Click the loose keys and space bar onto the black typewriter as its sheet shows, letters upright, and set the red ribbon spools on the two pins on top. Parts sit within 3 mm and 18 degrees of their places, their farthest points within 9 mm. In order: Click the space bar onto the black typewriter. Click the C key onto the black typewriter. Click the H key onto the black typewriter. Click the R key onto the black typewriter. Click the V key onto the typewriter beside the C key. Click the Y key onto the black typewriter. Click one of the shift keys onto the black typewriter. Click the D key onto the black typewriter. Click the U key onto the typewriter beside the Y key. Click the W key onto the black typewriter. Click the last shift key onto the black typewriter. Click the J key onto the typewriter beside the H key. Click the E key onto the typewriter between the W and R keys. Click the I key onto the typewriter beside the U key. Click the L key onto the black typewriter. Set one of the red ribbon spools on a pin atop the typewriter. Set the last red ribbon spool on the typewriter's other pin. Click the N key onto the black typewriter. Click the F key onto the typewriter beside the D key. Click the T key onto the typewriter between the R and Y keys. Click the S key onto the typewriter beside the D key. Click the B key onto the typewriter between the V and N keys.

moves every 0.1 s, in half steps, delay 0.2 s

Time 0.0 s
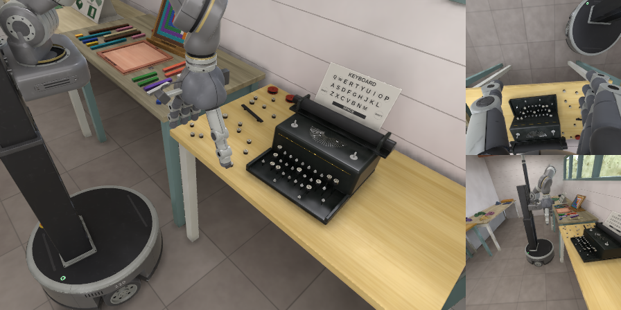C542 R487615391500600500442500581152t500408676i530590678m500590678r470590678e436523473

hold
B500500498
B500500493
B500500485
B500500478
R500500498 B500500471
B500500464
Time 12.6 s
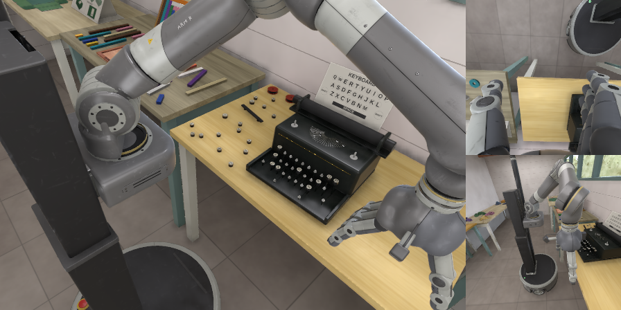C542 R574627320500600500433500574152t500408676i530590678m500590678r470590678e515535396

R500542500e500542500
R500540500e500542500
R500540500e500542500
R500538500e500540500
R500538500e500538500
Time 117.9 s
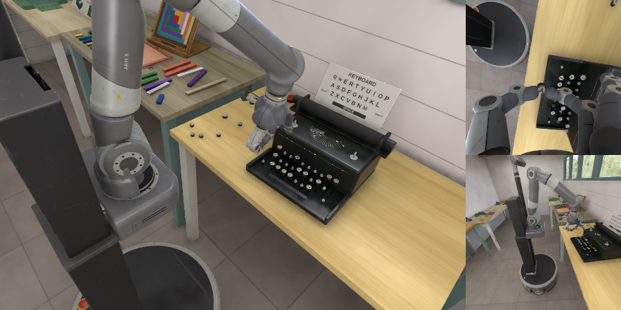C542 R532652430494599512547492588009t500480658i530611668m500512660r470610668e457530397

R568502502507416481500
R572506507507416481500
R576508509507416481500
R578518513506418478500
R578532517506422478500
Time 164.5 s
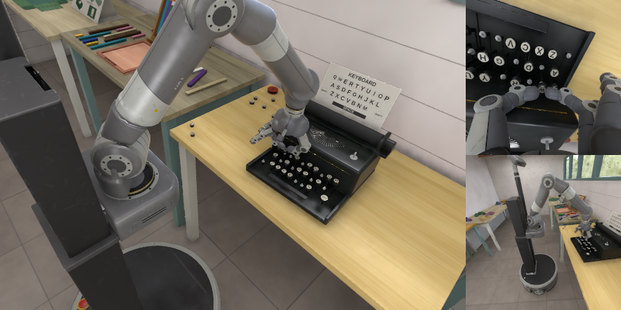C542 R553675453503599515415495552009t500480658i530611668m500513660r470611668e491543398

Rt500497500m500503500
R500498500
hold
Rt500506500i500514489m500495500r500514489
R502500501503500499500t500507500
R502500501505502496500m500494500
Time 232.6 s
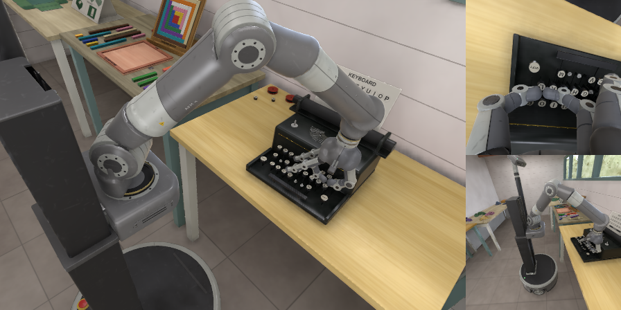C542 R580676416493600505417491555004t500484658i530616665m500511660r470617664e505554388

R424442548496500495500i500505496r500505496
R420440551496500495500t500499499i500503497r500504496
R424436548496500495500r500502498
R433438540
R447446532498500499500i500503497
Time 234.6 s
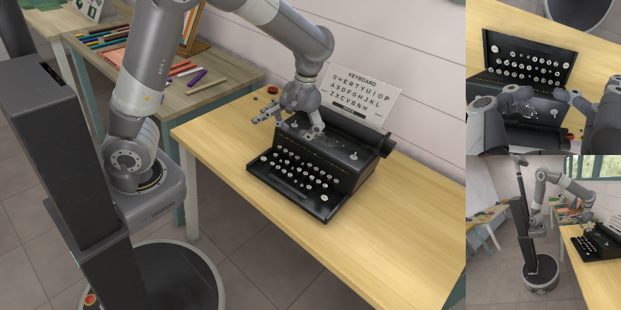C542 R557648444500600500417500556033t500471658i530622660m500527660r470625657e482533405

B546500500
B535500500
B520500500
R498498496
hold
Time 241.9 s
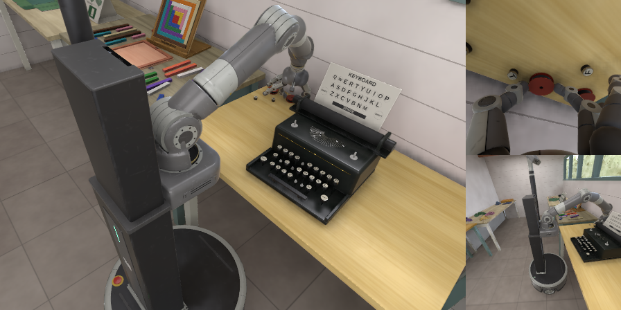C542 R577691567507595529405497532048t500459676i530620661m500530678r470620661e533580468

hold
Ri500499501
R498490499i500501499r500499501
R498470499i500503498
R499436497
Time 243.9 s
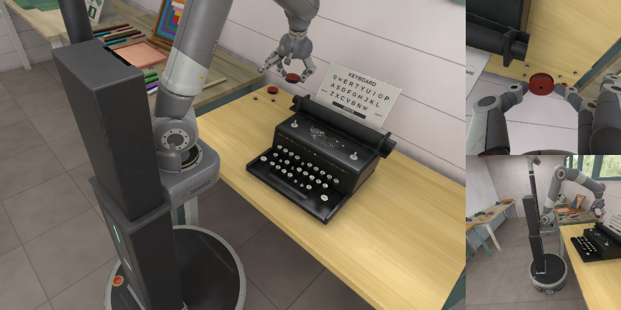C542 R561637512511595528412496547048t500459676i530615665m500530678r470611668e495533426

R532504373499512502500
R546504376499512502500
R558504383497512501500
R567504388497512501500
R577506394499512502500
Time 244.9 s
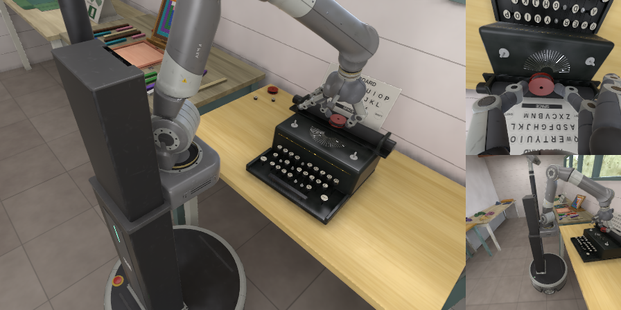C542 R594639447516596524425496566048t500459676i530615665m500530678r470611668e495532412

R551516456
R535516472499504497500
R518516485
R507510495
R501504498500500500500
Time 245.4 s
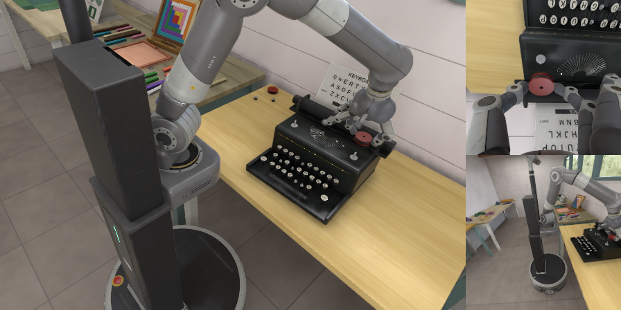C542 R607644436518596524428497569048t500459676i530615665m500530678r470611668e505536407

R500502500
hold
hold
hold
R491504495
R485512489
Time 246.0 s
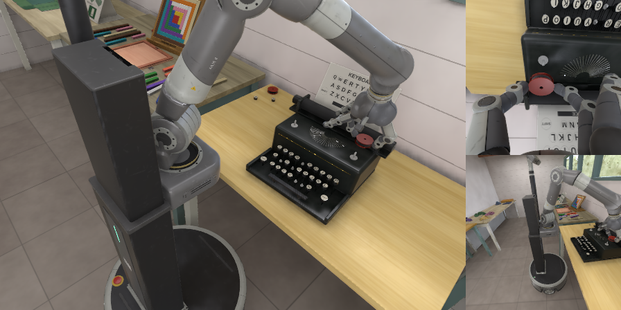C542 R607645435518596524428497569048t500459676i530615665m500530678r470611668e506537407

R481516485
R479518484
R485516487
R491514492498502499500
R497512498
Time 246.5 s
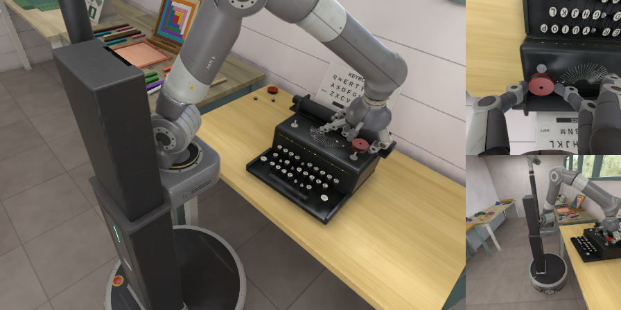C542 R602649432518596524428497569048t500459676i530615665m500530678r470611668e504536406

R498510499
R500508500
R500508500
R500510500
R500510500
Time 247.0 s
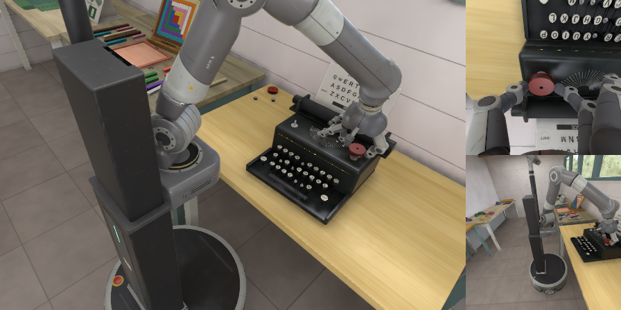C542 R602652431519596523428497570048t500459676i530615665m500530678r470611668e504536406

R500512500
R500514500
R500514500
R500512500
hold
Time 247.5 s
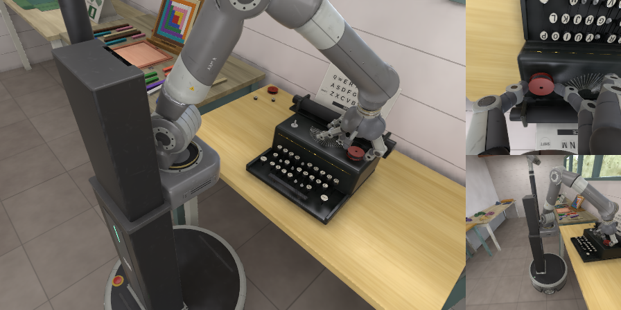C542 R602655431518596523428497570047t500459676i530615665m500530678r470611668e506537405

R500504500
hold
hold
hold
R499500502t500502500m500498500
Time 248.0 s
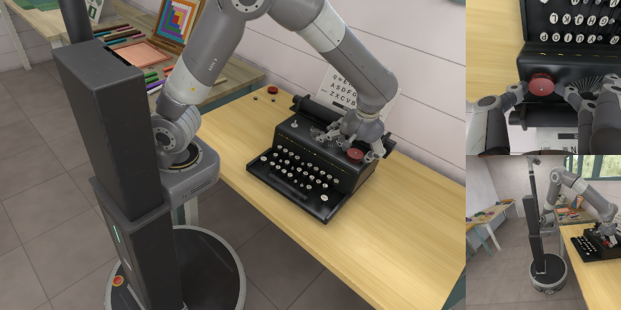C542 R602657431519596523428497570047t500460676i530615665m500530678r470611668e507537405

R499496502t500499500i500501500m500499500
R499484502t500498500i500501500m500502500
R495468504502502501500t500497500m500503500
R481446517502510504500t500496500m500505500
R463432532504520505500t500489500i500503497m500515500r500506496
R441436554505532507500t500486500i500506495m500519500r500510493
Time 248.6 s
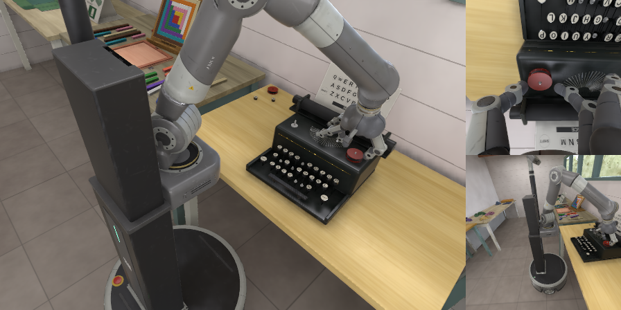C542 R600649433518596523431496572053t500457676i530615666m500533678r470611668e502535407

R422450571507542511500t500490500i500505496r500510492
R415468583509548512500t500495500i500505496
R415482587511552513500t500499500i500505496r500505496
R417490591512554516500i500505496r500505496
R421496593512556516500i500505496m500501500r500504496
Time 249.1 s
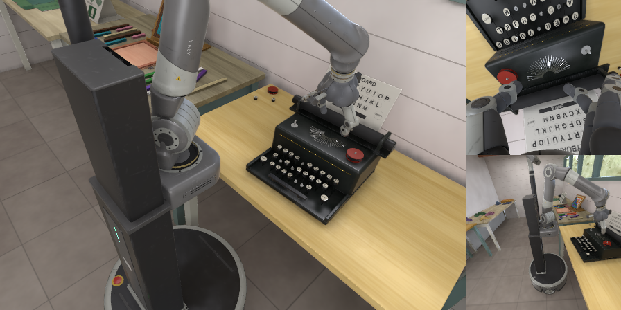C542 R582638450519595523461486591083t500445676i530618663m500551678r470620661e484529415

R426498591511554513500i500505496
R432500590511554513500r500503497
R442500589511552513500
R449502588513552514500i500502498
R454502587513552514500
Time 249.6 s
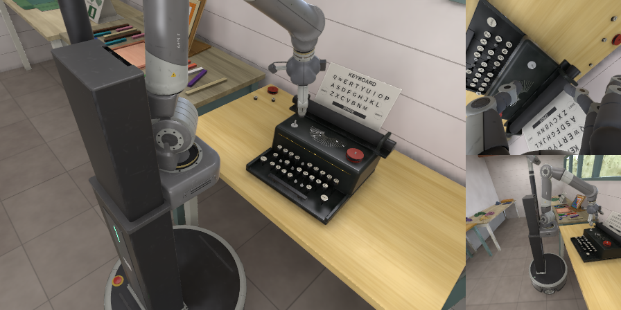C542 R560637478519596522519474595083t500445676i530623659m500552678r470622660e469528419

R463504585511548513500
R470506584509546512500i500503497
R475510583510546510500
R480512583510546510500
R483514582510546510500
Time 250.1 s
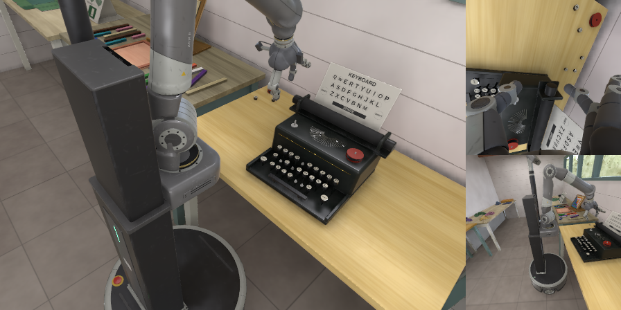C542 R550638502519596522563471572083t500445676i530623659m500552678r470623659e476529422

R488518585510546510500
R491522587510546510500e568520535
R495526592512548511500
R501534602512552511500
R505544611512554511500
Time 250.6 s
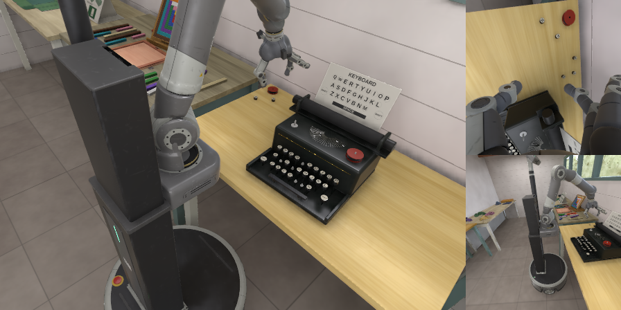C542 R547643523518596522588474539083t500445676i530622659m500552678r470623659e491532429

R510552614512552511500
R515556610512552511500
R520558606513550510500
R522562605511548509500
R526564603511546509500
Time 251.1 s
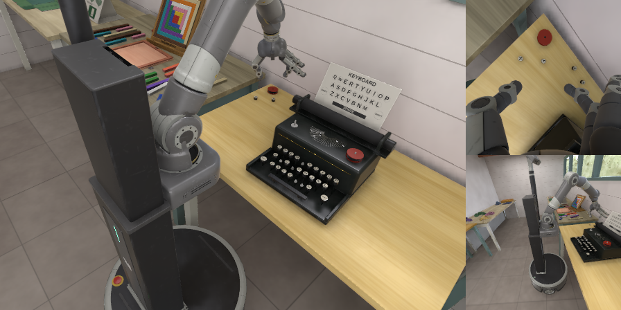C542 R549657554518596522598485489083t500445676i530622659m500552678r470623659e507545452

R526566596511542509500
R523560580510534506500
R520552565507528504500
R515542546505520503500
R512532528506512501500e511534520
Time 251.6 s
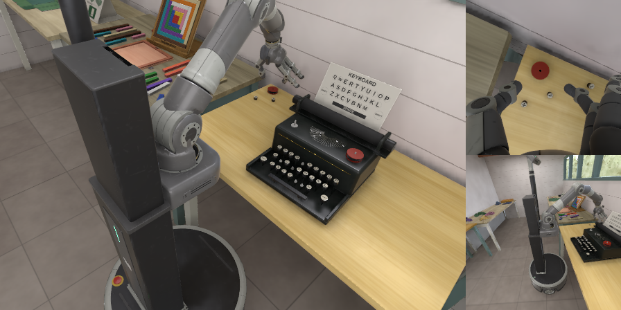C542 R555676581518596521586495449083t500445676i530622659m500552678r470623659e513571480

R509518512
R505508503503502499500
hold
hold
hold
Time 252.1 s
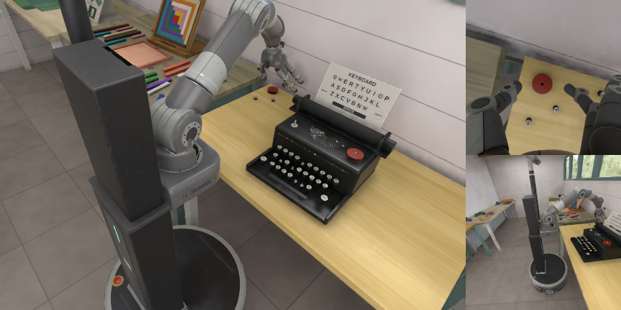C542 R557681585519596523583497444083t500445676i530622659m500552678r470623659e514576483

hold
R500500500
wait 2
R501510498t500505500i500502498m500495500r500502498
R501522498
R501532498t500505500m500495500
R500536500t500505500m500495500
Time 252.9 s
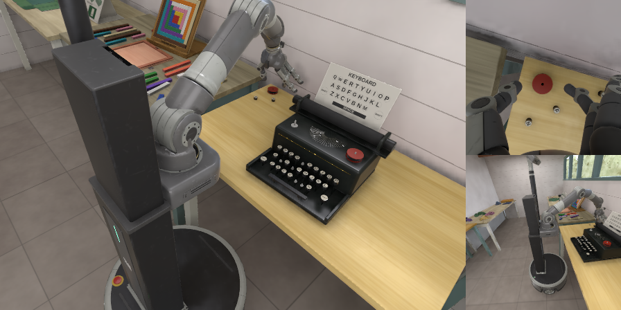C542 R557681585519596523583497444082t500446676i530622659m500552678r470622659e514576483

R500532500t500505500m500495500
R502524501500500500500t500505500m500495500
R501518498t500505500m500495500
R501512498t500505500m500495500
Rt500505500m500495500
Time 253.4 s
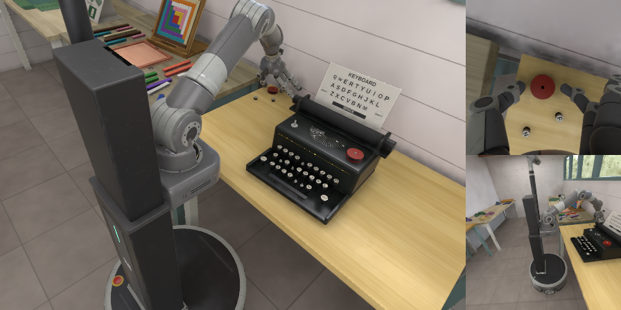C542 R557690585518596523583497445066t500454676i530621660m500543678r470622660e515581486

R501504498t500505500m500495500
Rt500505500m500495500
Rt500505500m500495500
Rt500505500m500495500
Rt500505500m500495500
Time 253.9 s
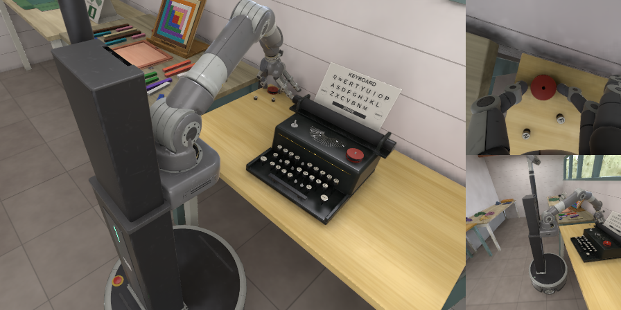C542 R557691585518596523583498444055t500457676i530621660m500536678r470622660e515581485

Rt500505500m500495500
Rt500501500m500499500
Rt500503499i500502498m500496499r500502498
Ri500499501r500499501
Rt500504499i500498502m500496499r500498502
Ri500498502r500498502
Ri500498502r500498502
Rr500498502
Ri500498501
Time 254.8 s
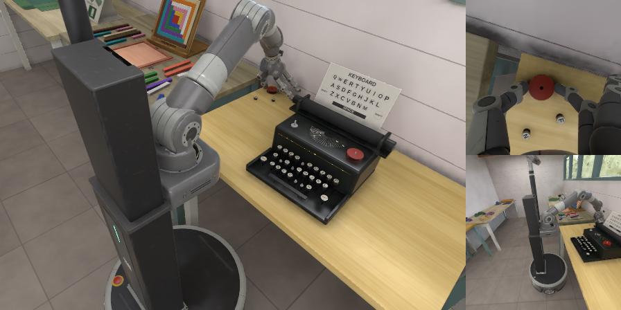C542 R557691585518596523583498444049t500459676i530619662m500531678r470619662e515581485

R502502497
R500490493498504499500i500498501
R495476485497510501500i500495503m500496499
R483462465496524502500
R470456439496540502500
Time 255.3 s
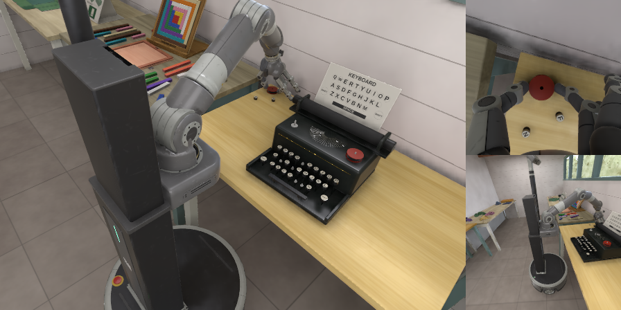C542 R557690584518596522582498442048t500460676i530615664m500531678r470616665e515580485

R462456418498552503500
R456460403497558505500e451424460
R459464395495560504500e451430458
R461466392495560501500e448434458
R465464388496556500500
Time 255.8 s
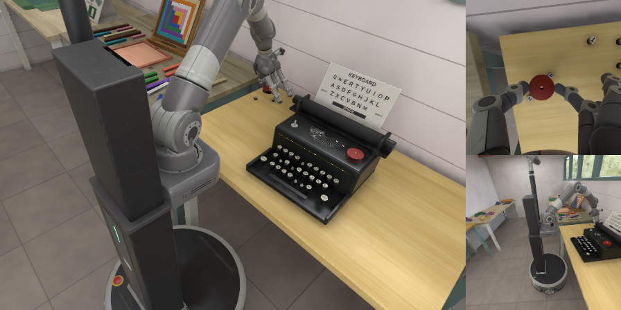C542 R547678560523597510544499410048t500460676i530611667m500531678r470616665e502558475

R473462383497552498500
R481460381497546498500
R486456381497540498500
R496452380497534498500
R504450377497528498500
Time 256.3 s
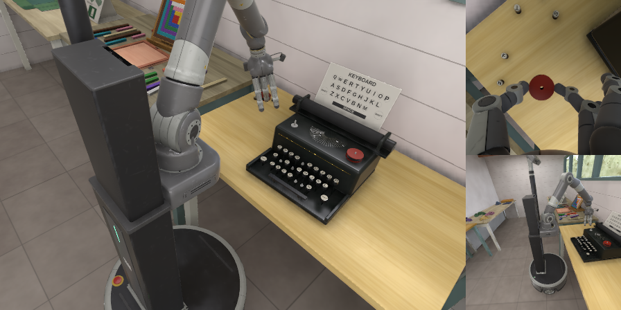C542 R540667528526597498499498400048t500460676i530611667m500531678r470616665e488541458

R513448378497522498500
R520444382497516498500
R525444385498512499500
R527446389498510499500
R528452399
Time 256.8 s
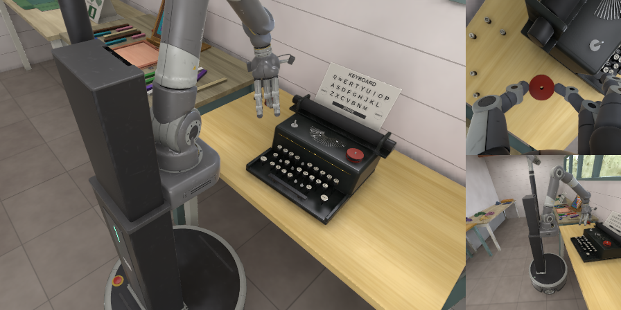C542 R544652495527596492480498402048t500460676i530611667m500531678r470616665e478530434

R527462414497504498500
R522476434
R518490453
R511502474
R506506490
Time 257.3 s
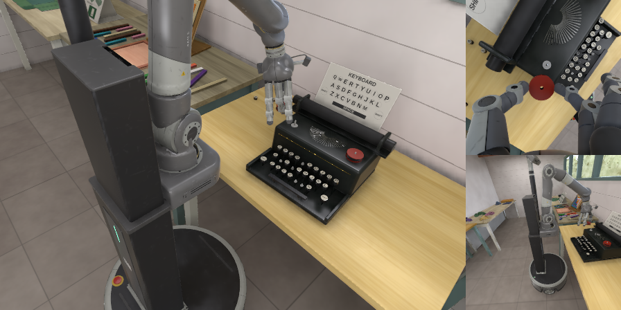C542 R550644474528596491477497403048t500460676i530611667m500531678r470616665e471528419

R502504497
hold
hold
hold
hold
R513506498
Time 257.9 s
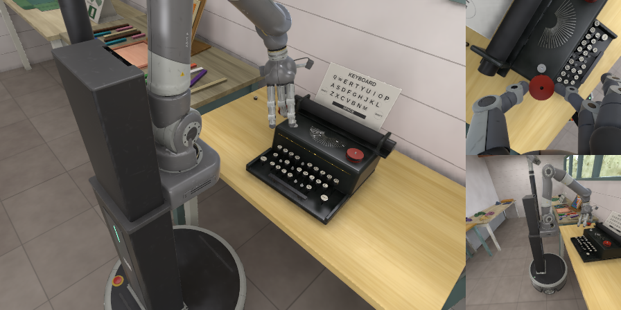C542 R551645472528596490477497403048t500460676i530611667m500531678r470616665e472528419

R526512494
R537518491502502501500
R540520491
R530518492500500500500
R516514496
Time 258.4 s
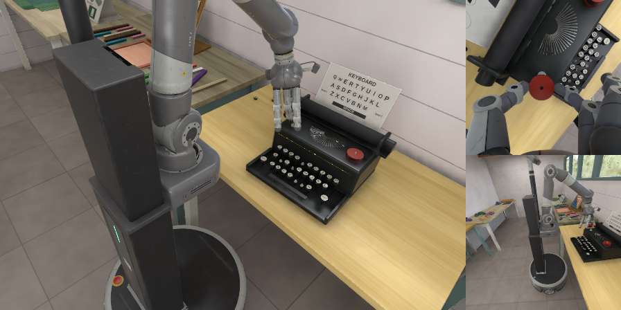C542 R557648471527596490476497403048t500460676i530611667m500531678r470616665e474528422

R506510497
R501508498
R500508500
R499510502
R500510500
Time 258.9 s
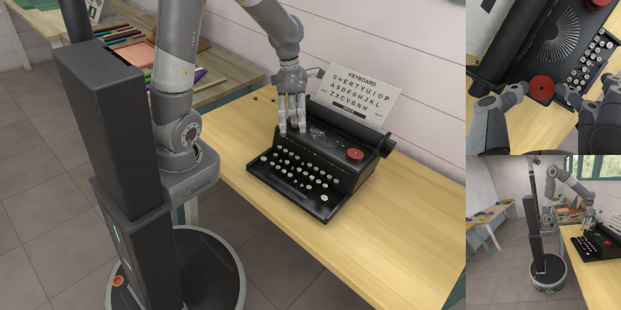C542 R560651470527596490476497403048t500460676i530611667m500531678r470616665e478529426

R500510500
R500512500
R500514500
R500514500
R500510500
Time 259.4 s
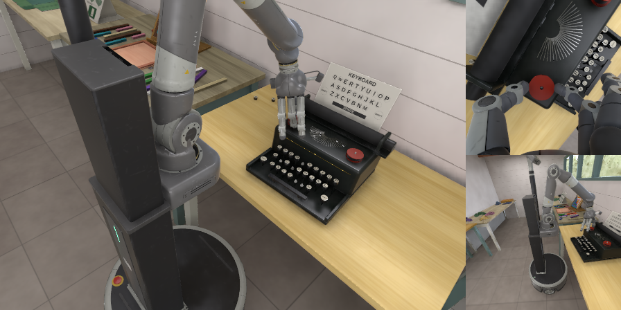C542 R560655470527596490476497403048t500460676i530611667m500531678r470616665e480530428

R500506500
R500504500
hold
hold
hold
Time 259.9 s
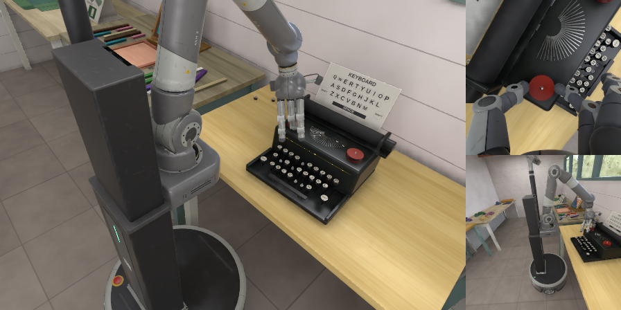C542 R560657470527596490476497403048t500460676i530611667m500531678r470616665e480530429

Rt500502500m500498500r500501500
R500498500t500499500m500500501
R500490500t500498500m500502500
R500480500t500497500m500503500r500500501
R500464500t500496500m500504499r500500501
R500450500t500495500i500505497m500509500r500503498
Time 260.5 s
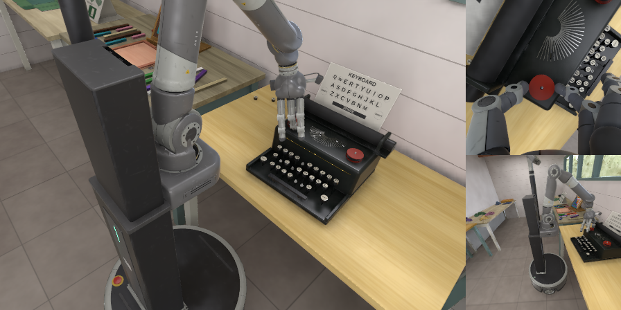C542 R560655470527596490476497403050t500459676i530611667m500533678r470616664e480530428

R498448499t500498500i500509494r500506495
R500450500i500510493r500507494
R502460501i500507494r500506495
R500470500i500504496
R500482500i500502498
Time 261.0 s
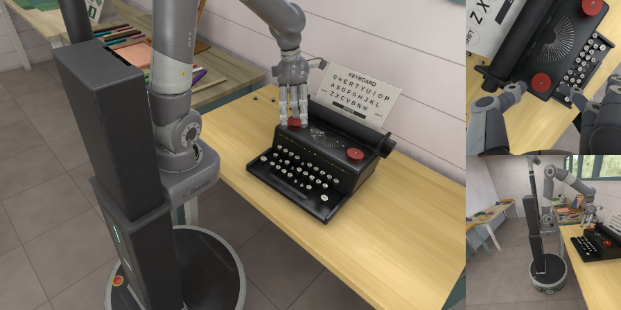C542 R560641470528596491476497403063t500455676i530622659m500541678r470622659e474528421

R500492500i500505496r500501499
hold
Ri500504497
hold
Rr500502498
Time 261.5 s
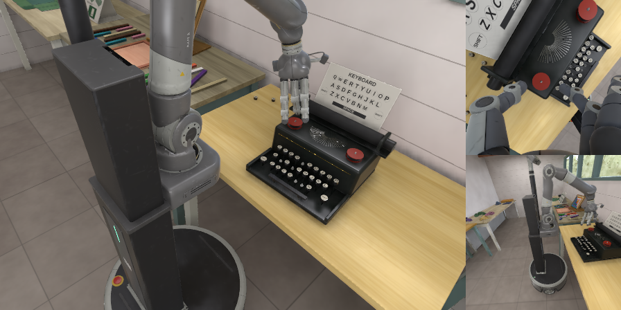C542 R560639470527596490476497403063t500455676i530624657m500542678r470623658e473528420

hold
Rt500493503m500507502
Rt500477505m500523504
Rt500463503m500538502
Rt500461498m500540498
Rm500527496
Rt500484496
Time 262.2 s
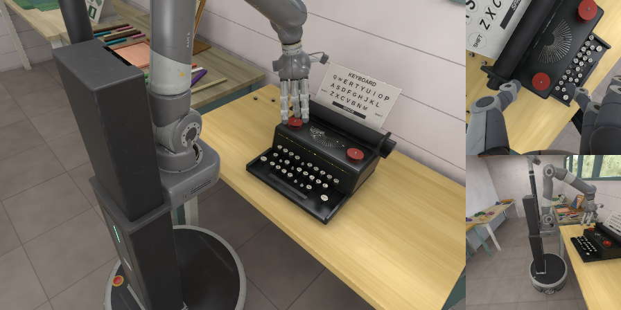C542 R560639470527596490476497403119t500429681i530624658m500571682r470623659e474528421

hold
hold
R494492506t500503499m500496499r500502498
R489488515499498502500t500511500m500488500
R476500530499496506500t500511499
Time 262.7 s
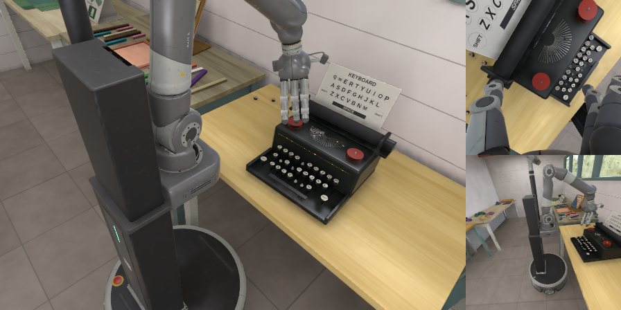C542 R560639470527596490476497403152t500408676i530624658m500590679r470623659e473528420

R464518546499494509500t500510499m500489499
R455534562499494509500t500508499m500490499
R450544570499492509500t500507500m500489500
R450552575498490511500t500507500m500488500
R451556578498490511500t500507500m500488500
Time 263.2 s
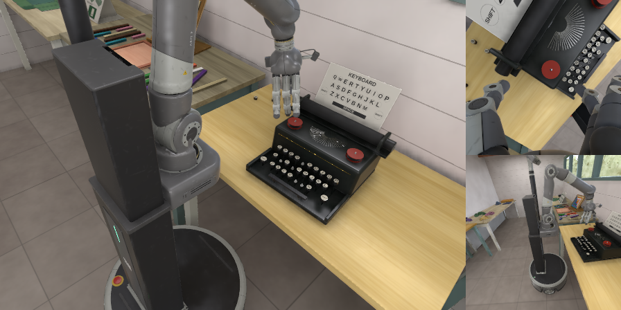C542 R551643482522597491481495402125t500423676i530624658m500572678r470622659e476529427

R454556584500490512500t500507500m500488500
R457554586501490514500t500508500m500488500
R462552589501490514500t500508500m500488500
R469550590502490513500t500509500m500488496
R476546594502488513500t500509500m500488490
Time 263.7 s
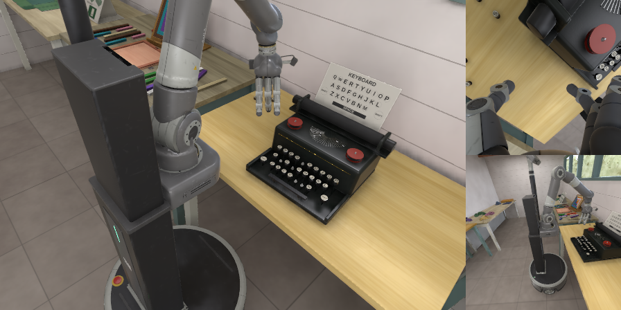C542 R539657503513599490490492401100t500432676i530624658m500555678r470622659e483533442

R482544598501488514500t500510499m500487483
R490542601503488515500t500510499m500489486
R497542602504488514500t500510500m500490492
R504540601505490512500t500511493m500497497e547566566
R509540600505490512500t500512488m500496499
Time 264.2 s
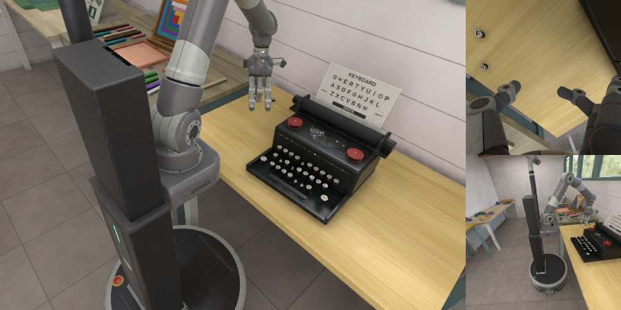C542 R532670530501600490502490400067t500445676i530624658m500534662r470622659e493546464

R513538593503490511500t500512484m500497500
R513536586504492509500t500512487
R512534571505494507500t500510493
R514532556503494506500t500505501m500496499r500502498
R511526541502496504500t500505503i500498502m500483493r500499500
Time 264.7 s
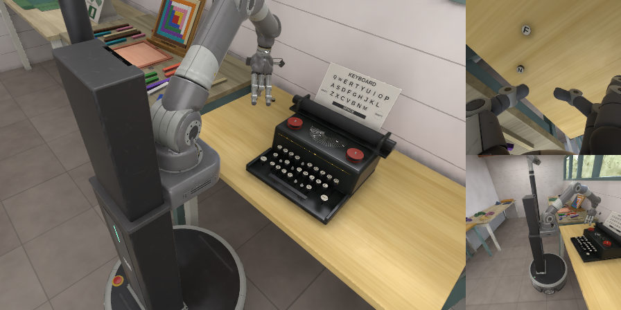C542 R534682558490599491512493401040t500465659i530624658m500528660r470622659e505570484

R507522527503498502500t500498500i500501499m500501500r500503497
R505516515t500501498
R504510505r500505496
Ri500502498r500505496
R500500500r500504496
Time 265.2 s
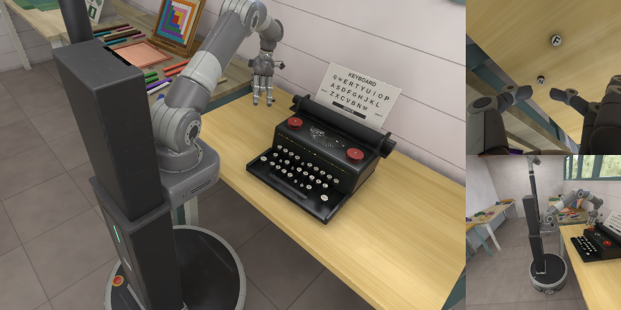C542 R535688566487599492515494401033t500469658i530623658m500526659r470620661e508579489

Rr500502498
Rr500503498
Rr500504496
Ri500503497r500502498
hold
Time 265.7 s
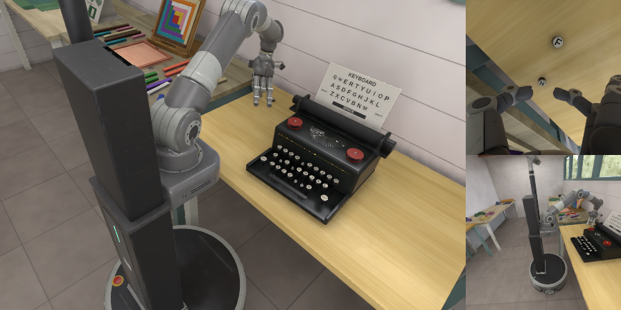C542 R535688567487599493515495401035t500469657i530623659m500528660r470623658e508579489

hold
R501508498t500505500i500502498m500495500
R501516498
R501522498
R498522499t500503500m500495500
R498518499m500495500
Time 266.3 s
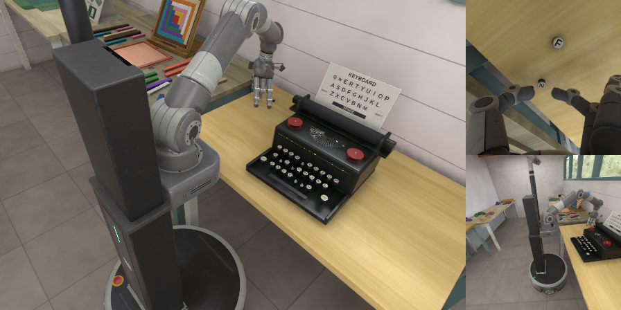C542 R536691566487599493515495401027t500474657i530622660m500523660r470625657e508581490

R500510500t500503500
R500504500t500503500m500495500
Rt500504500m500495500
R500500500t500504500m500495500
Rt500504500m500495500
